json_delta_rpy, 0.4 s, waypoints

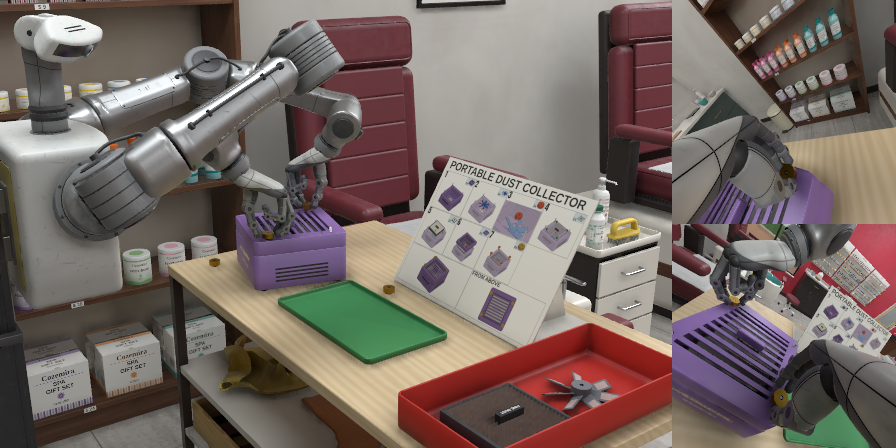R 481 9 135, 0 0 -100, 95 -30 0, 27, tips 15 29 134, 25 71 135, 6 72 135, -11 43 69. L 664 146 134, 0 -1 -100, 52 -85 1, 18, tips 16 -34 134, 25 -68 135, 7 -68 135, -11 -45 61. Base. Camera -277 -1427 669, 52 80 -31, 84 -55 -1

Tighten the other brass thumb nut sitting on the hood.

{"right": {"position": {"x": -0.6, "y": -1.0, "z": -0.8}, "rotation": {"roll": 0.4, "pitch": -0.4, "yaw": 34.8}, "grip": 0.19, "thumb": {"thumb_x": 0.3, "thumb_y": 1.1, "thumb_z": 0.1}, "index": {"index_x": 0.3, "index_y": -3.4, "index_z": -0.3}, "middle": {"middle_x": 0.0, "middle_y": -5.6, "middle_z": 0.0}, "ring": {"ring_x": 0.0, "ring_y": 0.3, "ring_z": 2.1}}, "left": {"position": {"x": 0.0, "y": 0.0, "z": 1.1}, "rotation": {"roll": 0.3, "pitch": 0.1, "yaw": -34.8}, "grip": 0.03, "thumb": {"thumb_x": 1.2, "thumb_y": -13.2, "thumb_z": -4.0}, "index": {"index_x": 0.0, "index_y": 3.1, "index_z": -1.0}, "middle": {"middle_x": 0.0, "middle_y": 5.4, "middle_z": -1.9}, "ring": {"ring_x": 0.0, "ring_y": -1.5, "ring_z": -1.2}}, "base": {"forward": 0.0, "left": 0.1, "turn_left": 0.0}}
